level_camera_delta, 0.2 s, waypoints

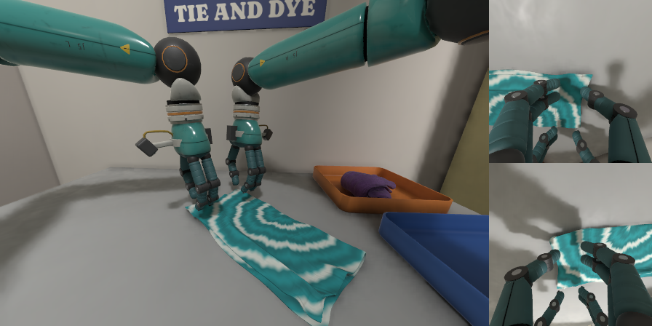R -6 161 364, -6 99 -8, 64 -2 -77, 30, tips 0 -24 146, 12 23 147, -12 23 147. L -93 162 297, 5 100 2, -65 2 76, 30, tips 0 24 145, 12 -23 146, -12 -23 147. Base. Head 6 17. Camera 207, 0 29 96, 100 0 0

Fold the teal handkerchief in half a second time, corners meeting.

R500496499499500500499t500500500i500499500m500500500 L501496503500500500501t500500500i500500500m500500501 B499500500
